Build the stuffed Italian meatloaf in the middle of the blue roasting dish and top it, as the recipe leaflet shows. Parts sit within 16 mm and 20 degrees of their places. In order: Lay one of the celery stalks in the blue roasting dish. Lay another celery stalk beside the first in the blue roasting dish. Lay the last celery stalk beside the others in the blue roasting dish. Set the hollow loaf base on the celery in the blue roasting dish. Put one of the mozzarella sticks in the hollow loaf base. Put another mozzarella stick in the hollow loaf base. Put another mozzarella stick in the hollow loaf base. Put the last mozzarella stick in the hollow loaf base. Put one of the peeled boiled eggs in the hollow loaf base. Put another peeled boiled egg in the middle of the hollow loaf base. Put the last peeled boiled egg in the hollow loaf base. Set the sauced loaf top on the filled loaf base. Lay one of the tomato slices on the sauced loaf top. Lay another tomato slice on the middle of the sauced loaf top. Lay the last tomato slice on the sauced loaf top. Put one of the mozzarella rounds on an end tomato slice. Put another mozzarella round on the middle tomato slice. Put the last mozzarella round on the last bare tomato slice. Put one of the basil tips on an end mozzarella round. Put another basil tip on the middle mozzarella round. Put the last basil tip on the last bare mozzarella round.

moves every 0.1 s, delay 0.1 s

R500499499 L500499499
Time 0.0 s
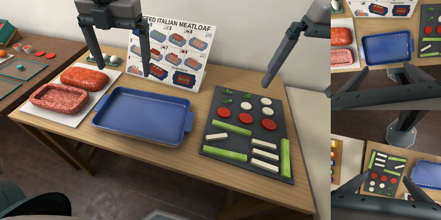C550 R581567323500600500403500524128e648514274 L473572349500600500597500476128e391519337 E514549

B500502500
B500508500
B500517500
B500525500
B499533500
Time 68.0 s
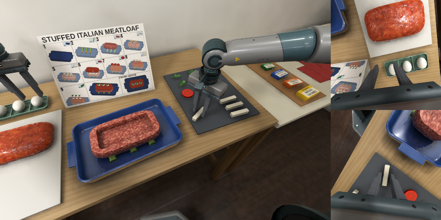C550 R540633360500600500424500565030e620547337 L367617368500600500405500469054e354538284 E491549

hold
R500500499500500501494
hold
hold
hold
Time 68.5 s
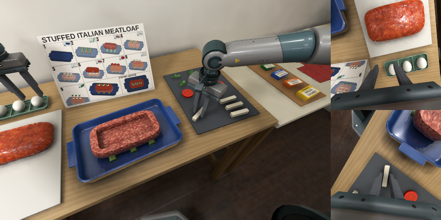C550 R540633359500600500424500565024e620547337 L367617368500600500405500469054e354538284 E491549

R501499500500500500495
hold
R501499499500500500496
hold
R501497499
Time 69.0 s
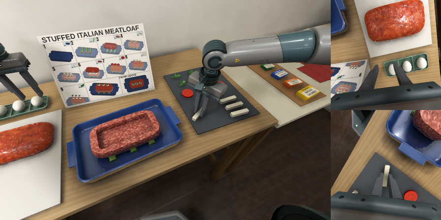C550 R540633360500600499424500565017e620547337 L367617368500600500405500469054e354538284 E491549

R501484499
R501471499
R500472499
R500481499e498489500
hold
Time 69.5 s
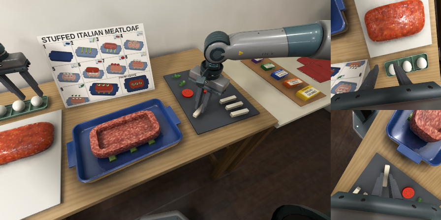C550 R540626360499600500424500565017e621544336 L367617368500600500405500469054e354538284 E491549

hold
hold
hold
R493490496500501499500
R484482491498503497500
R467478484496505495500
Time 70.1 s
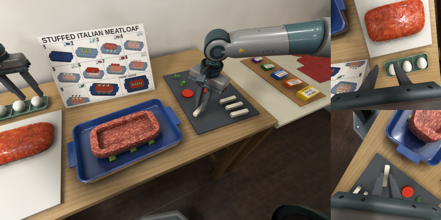C550 R539625359500600499424500565017e620543336 L367618368500600500405500469054e353538284 E491549

R454479478494508494500
R443484473493509493500e433485529
R439487471493510493500e427486527
R437491470492510493500e424489524
R438492469492510493500
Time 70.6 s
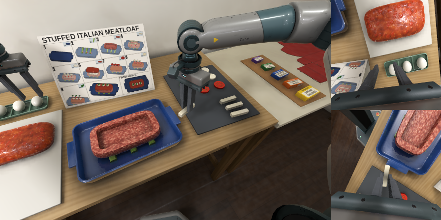C550 R522618352507599492432511572017e600536345 L367618368500600500405500469054e354538284 E491549

R438493469492510493500
R438494470492510494500
R437494470491510494500
R437494470491510494500
R437493470491510495500e429506501
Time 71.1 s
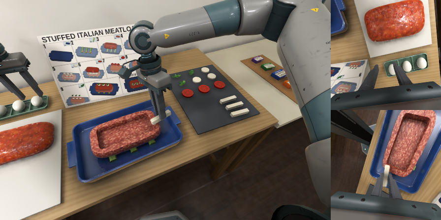C550 R497615340515597479444526579017e571535352 L367617368500600500405500469054e354538284 E491549

R438494469491510495500e430506497
R438496469491510495500
R439500470491509496500
R444508473492508497500
R453517477494506498500
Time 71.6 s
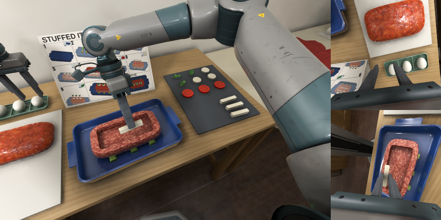C550 R472614329519592465458540581017e543538351 L368618368500600500405500469054e354538284 E491549

R469525484
R484528491
R495524496
R500518498
hold
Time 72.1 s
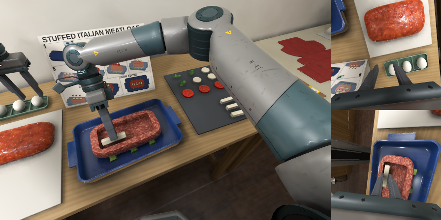C550 R459623323519589459463546581017e530546349 L368618368500600500405500469054e354538284 E491549

hold
hold
hold
hold
R501499500500500500510
hold
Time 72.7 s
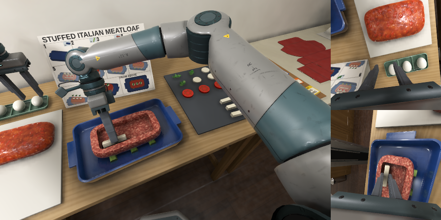C550 R459625323519589459463545581017e530548349 L368617368500600500405500469054e354538284 E491549

hold
hold
R501498499
R501492499
R504484500
R515476506501501501500
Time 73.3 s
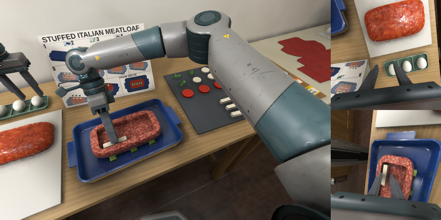C550 R459625323519589459463546581027e530548349 L368618368500600500405500469054e354538284 E491549

R530474513502501501504
R547479521504501502500e549481510
R559487527505501503500e560482510
R565495531506501503500
R568500532507501503500
